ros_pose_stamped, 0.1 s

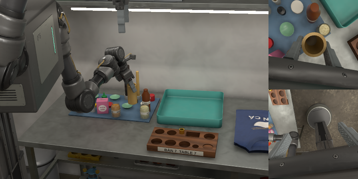R 385 33 657, 0 0 -100, 0 -100 0, 110. L 338 590 172, 31 20 -93, 54 -84 0, 47. Base. Camera 531 -1203 1004, -9 90 -42, 100 8 -5
right_pose: {position: {x: 0.3848, y: 0.0329, z: 0.6566}, orientation: {x: 1.000, y: 0.000, z: 0.000, w: 0.001}}
right_gripper: {position: 0.1100}
left_pose: {position: {x: 0.3377, y: 0.5899, z: 0.1718}, orientation: {x: -0.942, y: -0.275, z: -0.183, w: 0.055}}
left_gripper: {position: 0.0467}
base: {forward: 0.0000, left: 0.0000, turn_left: 0.000}

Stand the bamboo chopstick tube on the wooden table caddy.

right_pose: {position: {x: 0.3849, y: 0.0327, z: 0.6566}, orientation: {x: 1.000, y: 0.000, z: 0.000, w: 0.000}}
left_pose: {position: {x: 0.3567, y: 0.5739, z: 0.1816}, orientation: {x: -0.944, y: -0.271, z: -0.182, w: 0.050}}
left_gripper: {position: 0.0439}
base: {forward: 0.0002, left: 0.0000, turn_left: 0.000}
